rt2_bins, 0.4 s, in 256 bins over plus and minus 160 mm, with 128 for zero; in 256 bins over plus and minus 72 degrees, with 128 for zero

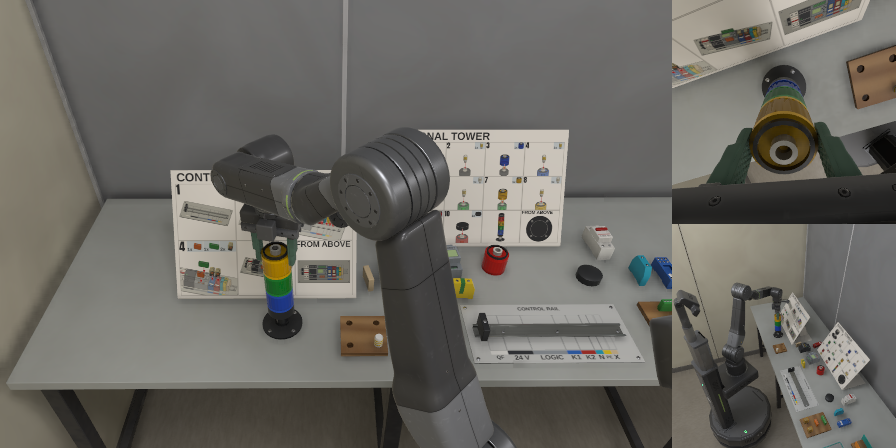R 567 82 211, 0 0 -100, -64 -77 0, 57. Base. Camera -155 313 918, 69 -35 -64, -45 -89 0

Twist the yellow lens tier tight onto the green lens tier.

0 128 128 127 128 128 127 92 128 128 128
